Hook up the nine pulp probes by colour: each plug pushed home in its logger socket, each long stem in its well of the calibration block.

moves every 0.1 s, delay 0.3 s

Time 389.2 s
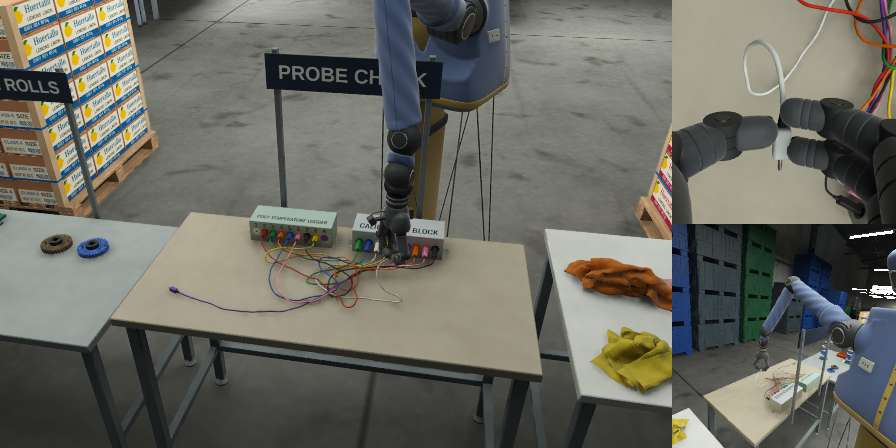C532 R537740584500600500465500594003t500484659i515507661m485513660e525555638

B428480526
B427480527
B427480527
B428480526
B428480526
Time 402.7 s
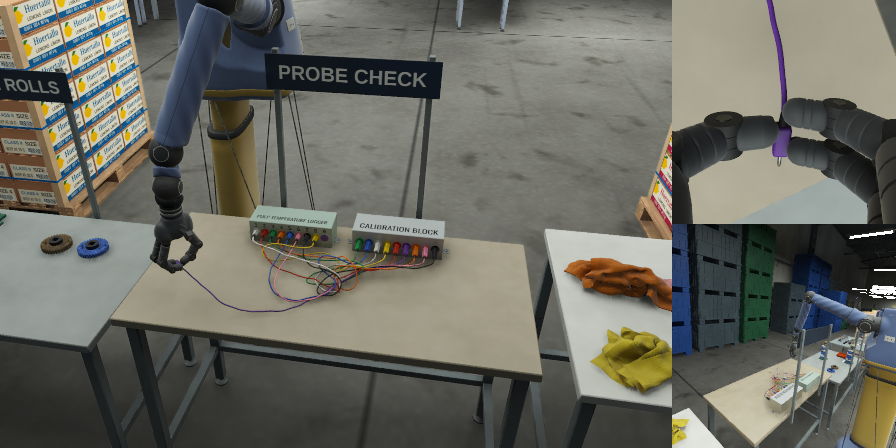C532 R388749591499600501423500436003t500485659i515508661m485513660e427567639

R513457495500513499500
R509468496500510499500
R504483498
R501494499500502500500
hold
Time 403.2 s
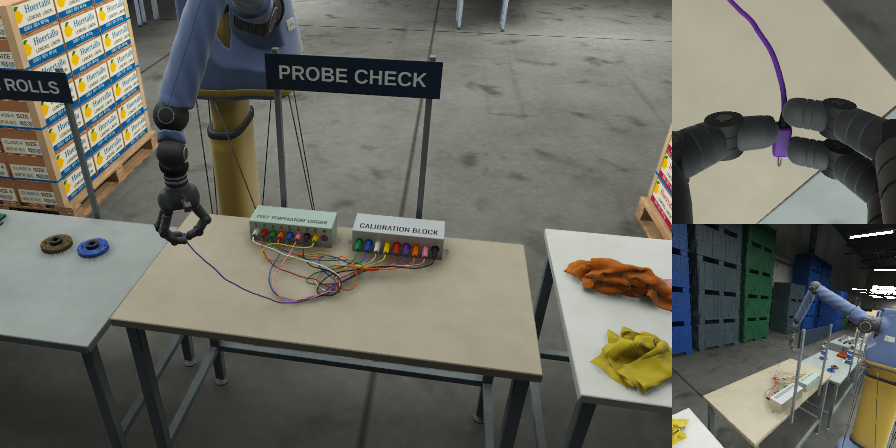C532 R396725588500600500410500457003t500485659i515508661m485513660e430547648

hold
hold
B504501501
B512504502
B523508504
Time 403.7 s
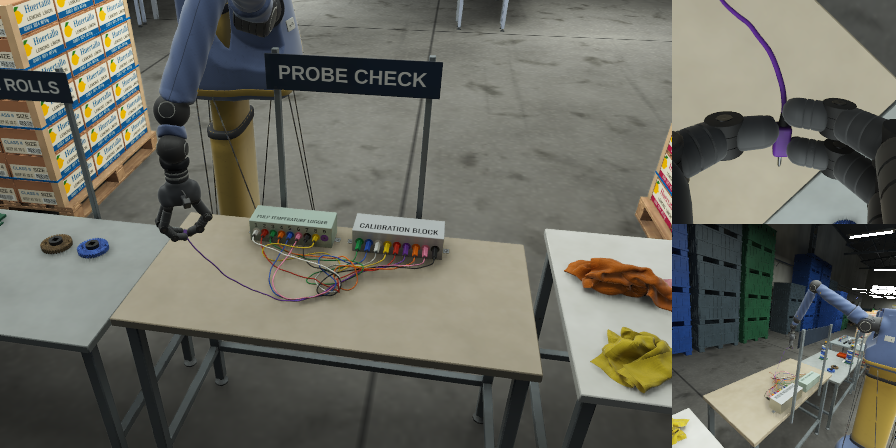C532 R396724587500600500409500459003t500485659i515508661m485513660e430546649

B534512506
B543515508
R504498502 B550517509
B554518510
B555519511
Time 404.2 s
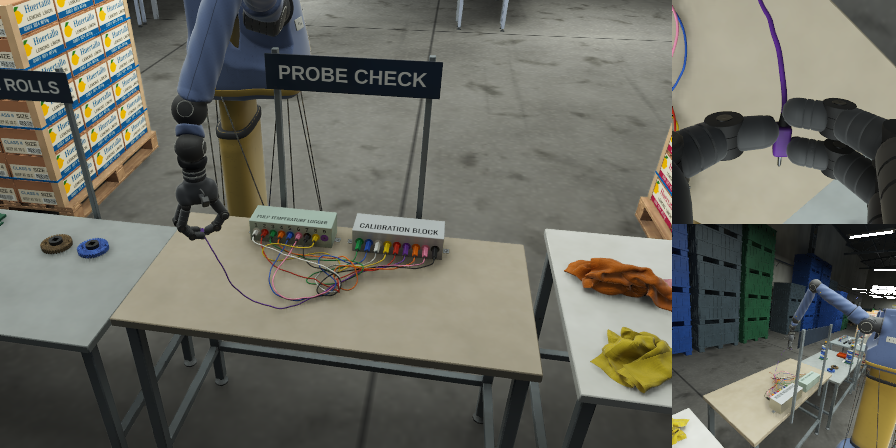C532 R415724590500600500410500457003t500485659i515508661m485513660e448546652

B554519511
B550517510
B544515508
B537513507
B527509506
